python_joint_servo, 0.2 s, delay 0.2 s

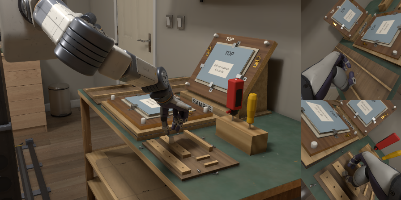R joints 5 78 -38 117 44 -32 29, 429 -345 72, 0 0 -100, 94 35 0, 28, tips 15 25 124, 24 68 125, 6 68 125, -10 40 66, -22 39 60. L joints 9 80 -20 125 67 -51 15, 451 321 203, 0 0 -100, -90 43 0, 5, tips 18 -33 106, 18 -61 108, 6 -43 74, -10 -40 66, -21 -39 60. Torso joints 820. Base. Camera -78 -1205 493, 42 85 -30, 89 -45 0
right.servo_j([0.083, 1.367, -0.668, 2.035, 0.772, -0.563, 0.507])
right.gripper.move(0.028)
right.move_thumb(0.015, 0.025, 0.124)
right.move_index(0.024, 0.068, 0.125)
right.move_middle(0.006, 0.068, 0.125)
right.move_ring(-0.010, 0.040, 0.066)
right.move_little(-0.022, 0.039, 0.060)
left.servo_j([0.165, 1.403, -0.351, 2.175, 1.175, -0.888, 0.264])
left.gripper.move(0.005)
left.move_thumb(0.018, -0.033, 0.106)
left.move_index(0.018, -0.061, 0.108)
left.move_middle(0.006, -0.043, 0.074)
left.move_ring(-0.010, -0.040, 0.066)
left.move_little(-0.021, -0.039, 0.060)
torso.move(0.820)
base.move(0.000, 0.000, 0.000)

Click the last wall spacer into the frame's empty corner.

right.servo_j([0.079, 1.325, -0.682, 1.995, 0.746, -0.560, 0.489])
left.servo_j([0.166, 1.401, -0.352, 2.174, 1.174, -0.889, 0.263])
left.move_thumb(0.018, -0.032, 0.106)
left.move_index(0.018, -0.061, 0.107)
left.move_middle(0.006, -0.044, 0.074)
left.move_little(-0.021, -0.040, 0.060)
